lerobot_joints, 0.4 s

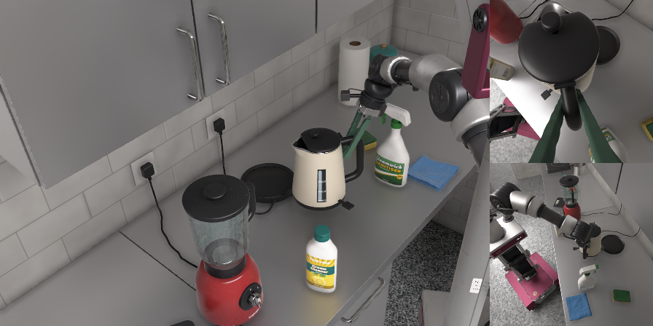R joints -24 55 2 59 23 67 82, 614 376 196, -17 36 -92, 92 40 -1, 2. Torso joints 334. Camera -631 341 1123, 76 21 -61, 20 -98 -8
{"j1.pos": -23.8, "j2.pos": 55.1, "j3.pos": 2.0, "j4.pos": 59.0, "j5.pos": 23.2, "j6.pos": 66.8, "j7.pos": 82.1, "grip.pos": 2, "t1.pos": 334.1}

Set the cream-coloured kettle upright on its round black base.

{"j1.pos": -30.1, "j2.pos": 55.7, "j3.pos": -1.5, "j4.pos": 57.6, "j5.pos": 26.7, "j6.pos": 59.7, "j7.pos": 100.9, "grip.pos": 1, "t1.pos": 334.2}
